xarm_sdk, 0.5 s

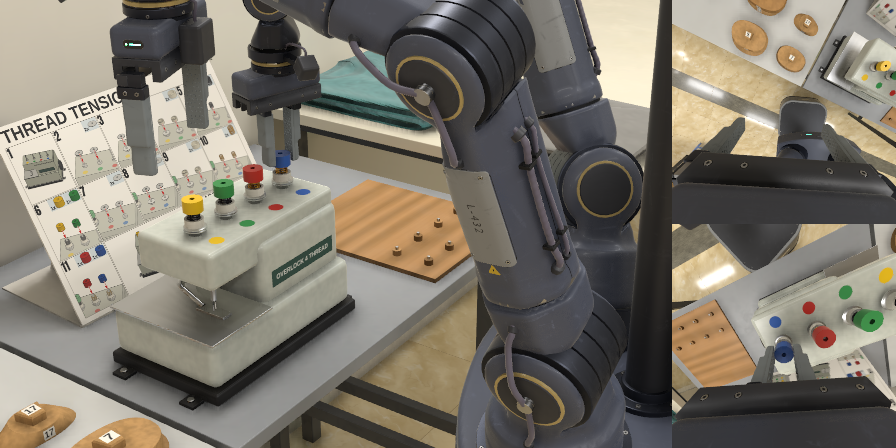R 475 -205 239, 0 0 -100, 62 79 0, 26. L 424 222 430, 0 0 -100, 0 -100 0, 110. Base. Camera -12 1118 808, 27 -86 -43, -96 -28 -3
right.set_servo_cartesian([474.9, -205.1, 239.0, -179.9, 0.4, 141.8])
right.set_gripper_position(199)
left.set_servo_cartesian([424.5, 222.1, 429.8, 180.0, 0.1, 0.0])
left.set_gripper_position(850)
base.move(0.0, 0.0, 0.0)

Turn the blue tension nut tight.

right.set_servo_cartesian([474.5, -205.0, 239.2, -180.4, -0.2, 98.4])
right.set_gripper_position(121)
left.set_servo_cartesian([424.3, 222.2, 429.8, 180.0, 0.1, 0.0])
